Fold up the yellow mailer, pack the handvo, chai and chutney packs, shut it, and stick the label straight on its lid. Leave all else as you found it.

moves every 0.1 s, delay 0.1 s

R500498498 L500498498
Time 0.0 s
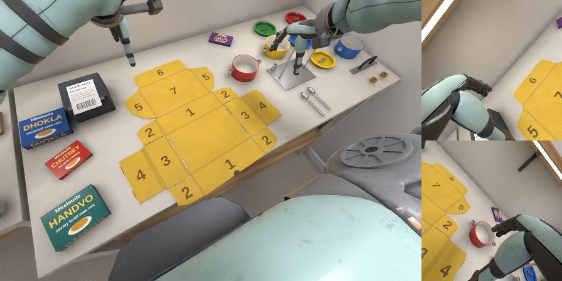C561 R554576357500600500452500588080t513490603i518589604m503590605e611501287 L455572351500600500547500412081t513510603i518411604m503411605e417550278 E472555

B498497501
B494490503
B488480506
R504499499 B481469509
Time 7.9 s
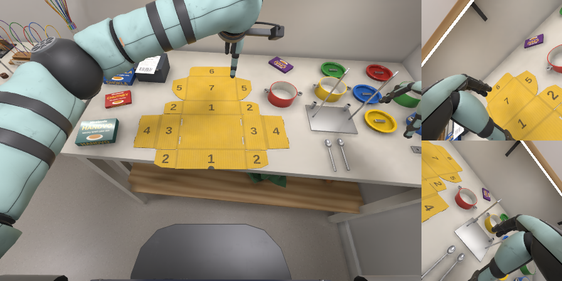C557 R607578321505600498499502600080t513490603i518589604m503590605e634542231 L515573362499600500501500400081t513510603i518411604m503411605e445545314 E500552

R514492500495502484500e501468511
R514490502495502479500e499463518
R511490506494500476500e497462525
R504490512494497474500e494461535
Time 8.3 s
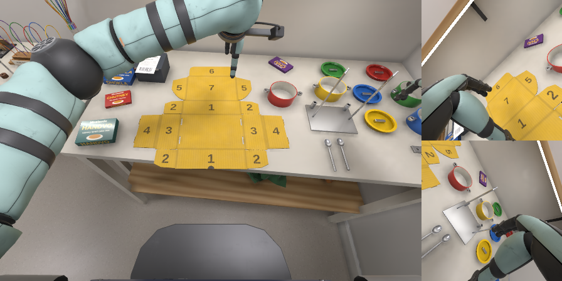C557 R614574322534594491503509600080t513490603i518589604m503590605e634527238 L514573362499600500501500400081t513510603i518411604m503411605e445545314 E500552

R494493518495495473500e491464545
R481498523497491473500e485472555
R464510528498486476500e482486564
R449521529499483481500e478502570
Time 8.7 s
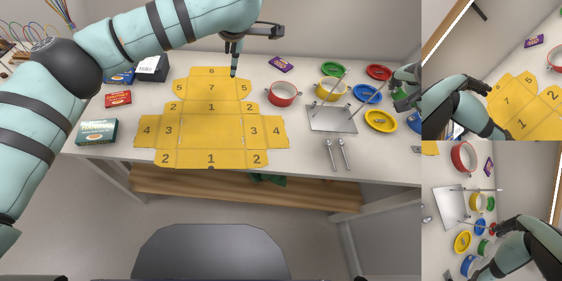C557 R608574333569572494494514599080t513490603i518589604m503590605e628515261 L515573361499600500501500400081t513510603i518411604m503411605e445544314 E500552

R434535525500481487500e474520573
R421545516501479494500e472538569
R411551504502479503500e470557560
R405553491503481511500e469572548
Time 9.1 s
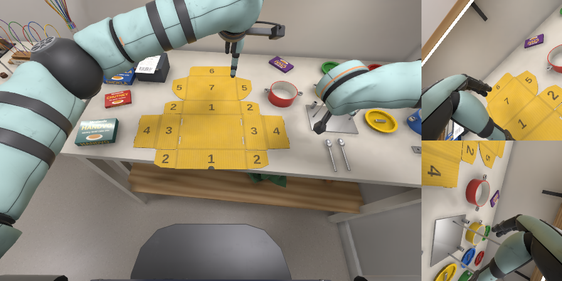C557 R574593340574565516467515593080t513490603i518589604m503590605e615530290 L515573361499600500501500400081t513510603i518411604m503411605e445544313 E500552

R405549478502485518500e468582533
R409539469501490523500e467586517
R417529464500495527500e467587502
R427517464500501528500e467581490
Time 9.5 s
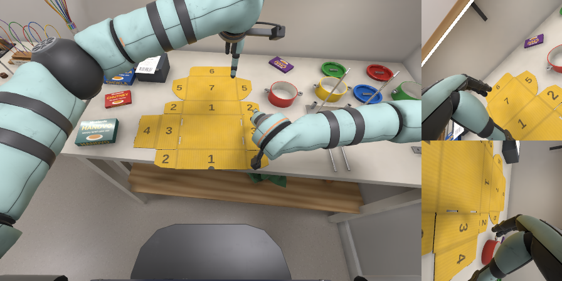C557 R534612329546585527451499587080t513490603i518589604m503590605e600567300 L515573361500600500501500400081t513510603i518411604m503411605e446545313 E500552

R441508468499506528500e467573480
R454501473497509526500e470563473
R466497478497511523500e473552471
R476495484497512519500e476540472
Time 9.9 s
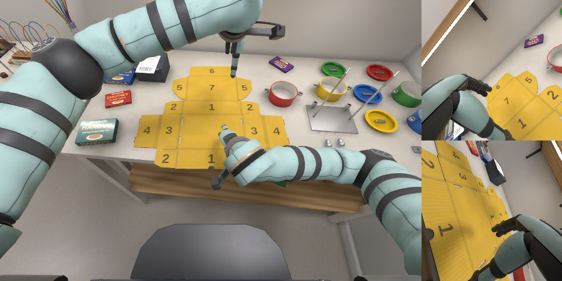C557 R512614317513597519466486593080t513490603i518589604m503590605e586596289 L515573361500600500501500400081t513510603i518411604m503411605e446545313 E500552

R485496489497511515500e481529476
R491497492497508511500e486520481
R495497495498505507500e491512488
R497497498500503503500
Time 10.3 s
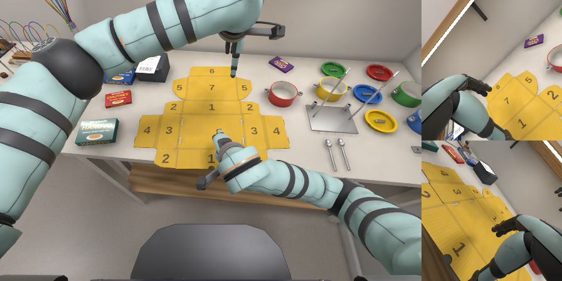C557 R507613313498599513481487597080t513490603i518589604m503590605e579606280 L515573361500600500501500400081t513510603i518411604m503411605e446545314 E500552

R499498499
hold
hold
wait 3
R499497498
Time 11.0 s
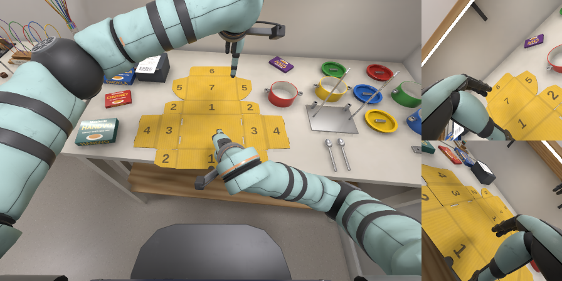C557 R507613313497599514482486597080t513490603i518589604m503590605e578607279 L515573361500600500501500400081t513510603i518411604m503411605e446545313 E500552

hold
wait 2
Rm500499500
Ri498500500m500487500
Ri497500500m500460488
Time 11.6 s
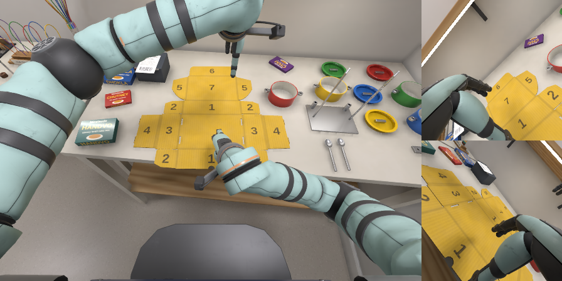C557 R507612313497599514482486597080t513490603i518589604m503589605e578607279 L515573361500600500501500400081t513510603i518411604m503411605e446545313 E500552

Ri496500500m501453471
Ri497500500m502464460
Ri498500500m502484468
Rm501495484
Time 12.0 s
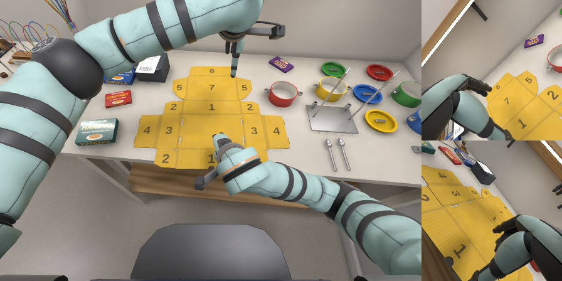C557 R507612313497599514482486597062t513490603i514589604m505539572e578607279 L515573361500600500501500400081t513510603i518411604m503411605e446545313 E500552

hold
hold
Rm500500499 Lt500501500i500499500
Lt500506498i500493497m500496498
Lt499513493i500490494m500489494
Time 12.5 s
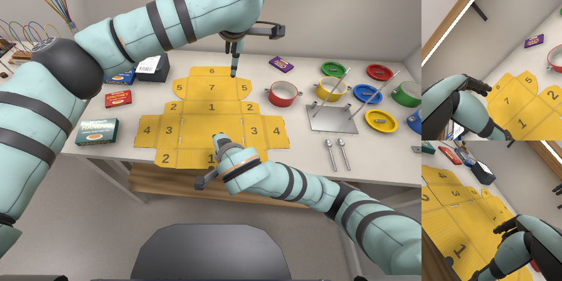C557 R507612313497599514482486597060t513489603i513589604m505537563e578607279 L515573361500600500501500400081t513512603i518410604m503410605e446545313 E500552

Lt500517489i500483489m500484490
Lt500515488i500484487m500484488
Li500487489m500489491
Li500495494
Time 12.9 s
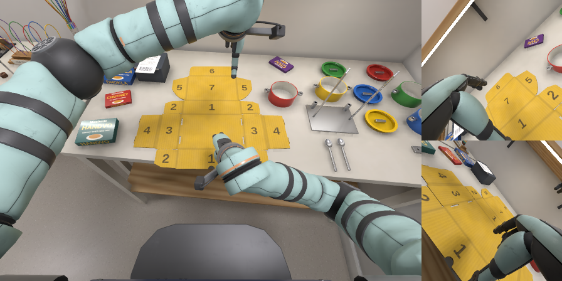C557 R507612313497599514482486597060t513489603i513589604m505537562e578607279 L515573361500600500501500400081t512529591i518393593m503392593e446545313 E500552

Lt500502498i500497497m500497498
hold
R500501499t500505501i500495501 L496502498500504500500t500499500i500501501m500501500
R500504499t500509500i499490498 L490510496500512500500t500495504i500505503m500503501
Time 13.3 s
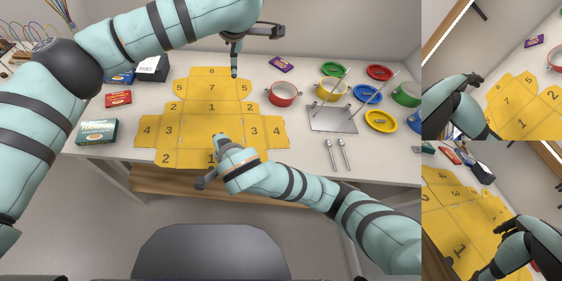C557 R507613313497599514482486597059t513490604i513588604m505537562e578607279 L514574361499600500499500400081t513531589i518390590m503390591e444545313 E500552

R499506499t500512495i500489495 L485516495500517500500t500498501i500503501m500501500
R499507498t500513488i500488488 L483518495500518500500t500494505i500505503m500503502
R499507499t500512487i500489488 L484517495500518500500t500501500i500499500m500500502
R500507499t500510491i500491492 L485517495500518500500t500498501i500501501m500500501
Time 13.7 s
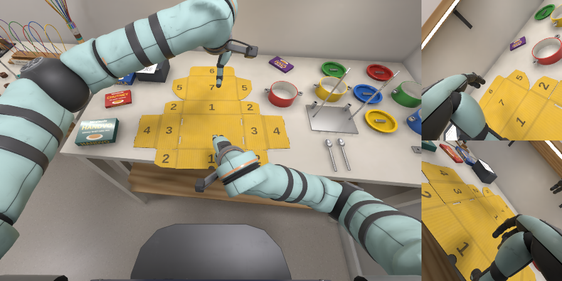C557 R507616313498599514482486597036t513505597i513572597m505537562e580607279 L509581360499600500476500403081t513527593i518395593m503392592e436552312 E500552

R500507499t500505499i500496500m500500499 L485517495500518500500t500503498i500498499
R500507499499500500500t500499499i500500499m499500500 L485517495499518500500
R500507499t500503499i500498499m499500500 L485517495499518500500i500498499
R500507499t500502498i500499498m500500501 L484517496500518500500
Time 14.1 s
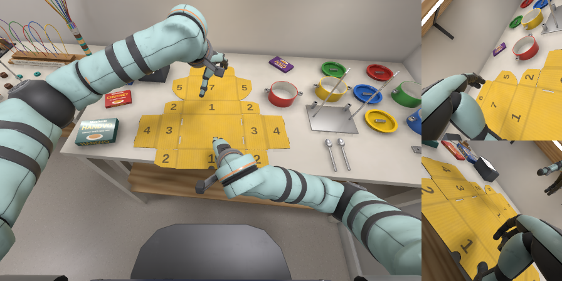C557 R507620313498599513482487597028t513511592i513567592m505537562e582606279 L501590358499600500447499415081t513529591i518393592m503392593e423562308 E500552

R500507499i500499500 L485518495500518500500
R500507499m501500500e506496503 L486518495500518500500
R500507499 L487519496500518500500
R500507499 L488520496499518500500
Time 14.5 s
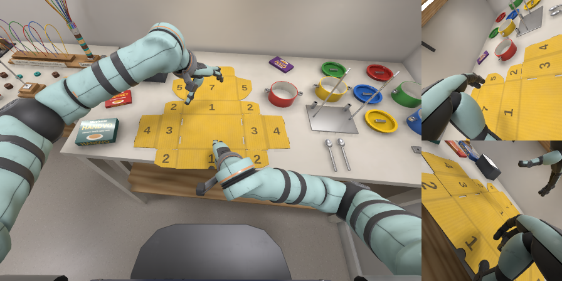C557 R507624313498599513482487598025t513513591i513566592m505537563e584605279 L495599356499600500426500433081t513529591i518393592m503392593e416569304 E500552

R500507499 L490520497499518501500
R501507499 L492521497500518501500
R501507500 L494522497500518500500
R500507500 L496522498500518500500
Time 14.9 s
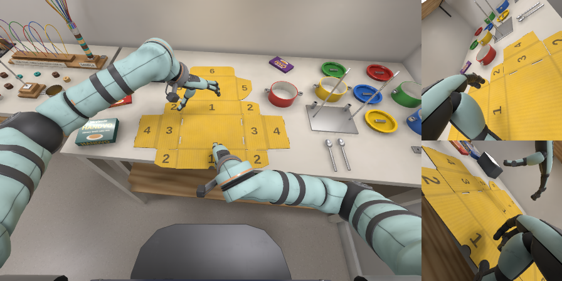C557 R507628313498599513482487598025t513513590i513566592m506537562e585605279 L491609355499600499410499456081t513529591i518393592m503392593e414574301 E500552

R500505499 L498522499500518500500
L500523499500517500500
L500523499500513500500
L500522499
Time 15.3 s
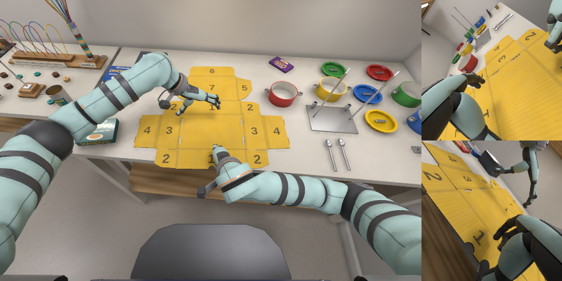C557 R507629313498599513482487598025t513513590i513566592m506537562e585605278 L491620355499600499402499479081t513529591i518392592m503392593e418579300 E500552

L500517498
L500507498
hold
hold
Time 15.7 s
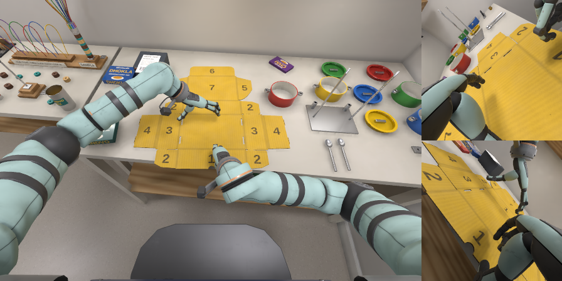C557 R507629313498599513482487598025t513513590i513566592m506537562e585605278 L491624355499600499402499480081t513529591i518392592m503392593e419581299 E500552

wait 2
L500497499
hold
L500497499
hold
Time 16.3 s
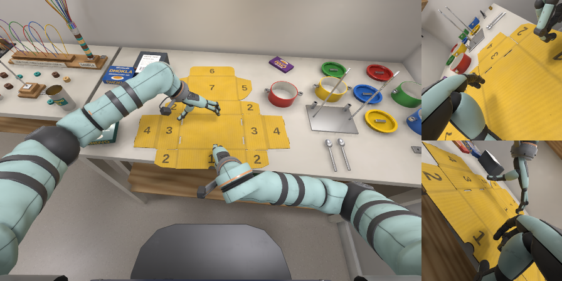C557 R507629313498599513482487598025t513513590i513566592m506537562e585605279 L491624355499600499402499480081t513529591i518393592m503392593e419581299 E500552

hold
R500499500 L502518500501501501500
R500500500 L503535502
R501500500 L502529501
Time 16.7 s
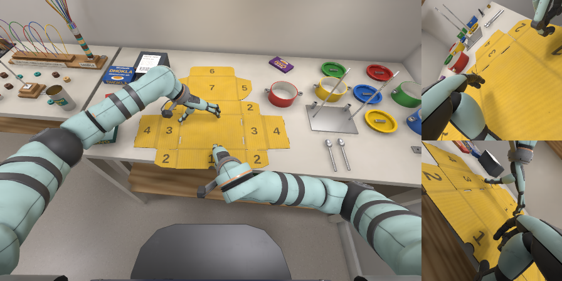C557 R507630313498599513482487598025t513513590i513566592m506537562e585605279 L491632356498600500402498481081t513529591i518392592m503392593e422584298 E500552

R501500501 L501515500
L500509499
R501500500501500500500 L499510498
L500509499m500502502
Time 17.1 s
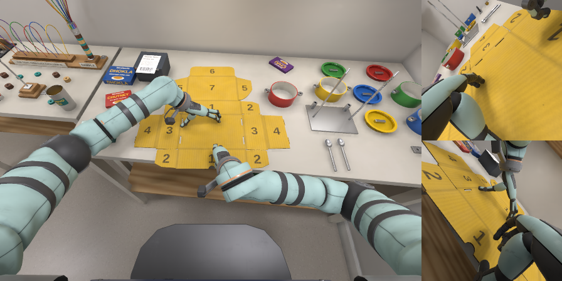C557 R507630314498599514482486597025t513513590i513566592m506537562e586605280 L492636356500600501402500481081t512529591i518391591m503390590e424587298 E500552

Lm500503503
Lm500503504
L500508499t501499501i500502501m500503505
Lt500497503i500503502m500500502
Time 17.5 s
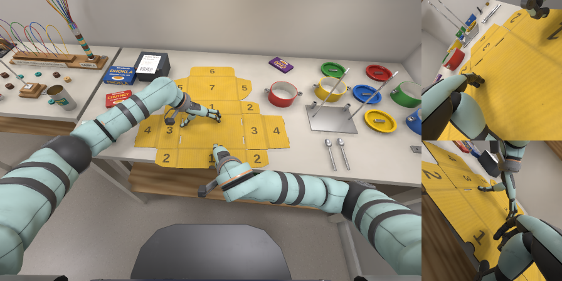C557 R507630315498599514482486597025t513513590i513566592m506537562e586605280 L492636357501600501402501481081t513530590i518392591m504390590e424587298 E500552

Lt500494505i500505503m500502502
R501499501 Lt500490507i500507504m500503502
R501499502 Lt500489507i500508504
Lm500504503
